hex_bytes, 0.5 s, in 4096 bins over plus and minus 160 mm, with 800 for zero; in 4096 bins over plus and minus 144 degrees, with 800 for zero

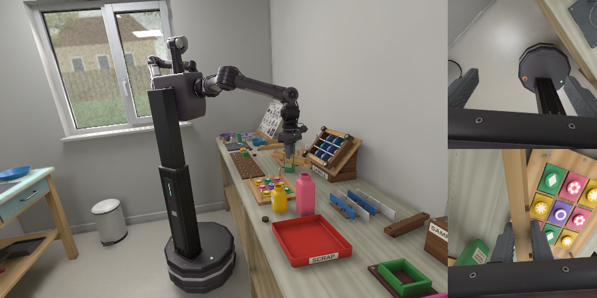R 283 382 1027, 0 100 0, -86 -1 -52, 19. L -239 146 1910, 0 100 0, 80 0 -60, 110. Base. Camera 552, -3 30 95, 99 10 0

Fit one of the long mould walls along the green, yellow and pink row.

7AA888AB87FB7FE925E8C802804800800800800000800800800
